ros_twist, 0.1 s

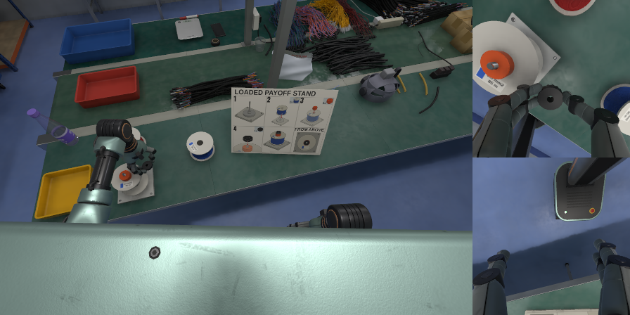R 198 -249 143, 0 0 -100, 0 100 0, 126, tips 0 -75 146, 12 74 147, -12 74 147. L 440 364 121, 0 0 -100, 80 -60 0, 29, tips 0 24 145, 12 -21 146, -12 -24 147. Base. Camera 114 2 842, 45 1 -89, 2 -100 0

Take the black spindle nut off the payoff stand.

right_twist: {linear: {x: 0.003, y: -0.004, z: -0.002}, angular: {x: 0.00, y: 0.00, z: 0.00}}
right_gripper: {position: 0.126}
right_thumb: {thumb_x: 0.000, thumb_y: 0.000, thumb_z: 0.000}
right_index: {index_x: 0.000, index_y: 0.000, index_z: 0.000}
right_middle: {middle_x: 0.000, middle_y: 0.000, middle_z: 0.000}
left_twist: {linear: {x: 0.067, y: -0.098, z: -0.077}, angular: {x: 0.00, y: -0.03, z: -0.66}}
left_gripper: {position: 0.015}
left_thumb: {thumb_x: 0.000, thumb_y: 0.000, thumb_z: 0.000}
left_index: {index_x: 0.000, index_y: 0.000, index_z: 0.000}
left_middle: {middle_x: 0.000, middle_y: 0.000, middle_z: 0.000}
cmd_vel: {linear: {x: 0.000, y: 0.000}, angular: {z: 0.00}}
